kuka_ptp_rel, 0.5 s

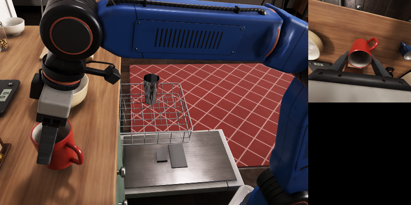R joints -51 10 74 -1 75 3, 728 484 991, 23 25 -94, -74 67 0, 81. Camera 344 615 1398, 48 -60 -64, -76 -64 4

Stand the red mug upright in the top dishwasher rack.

PTP_REL {A1 0.02, A2 0.07, A3 -1.18, A4 0.01, A5 1.11, A6 -0.05}
GRIP(71.3)
